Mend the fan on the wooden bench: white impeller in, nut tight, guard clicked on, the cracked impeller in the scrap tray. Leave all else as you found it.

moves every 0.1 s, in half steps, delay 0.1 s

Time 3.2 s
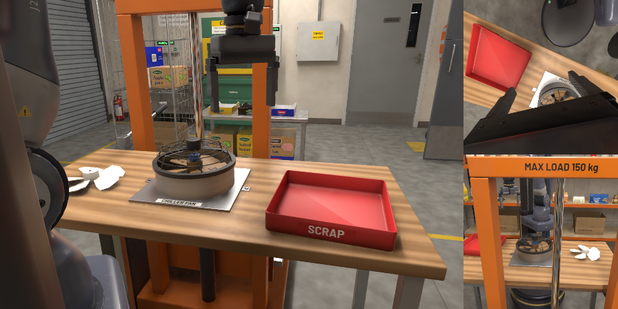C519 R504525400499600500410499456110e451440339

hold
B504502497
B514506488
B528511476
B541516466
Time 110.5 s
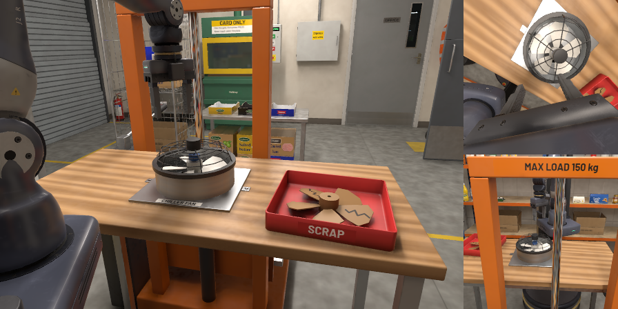C519 R462536440500600500579500561070e422440375

done
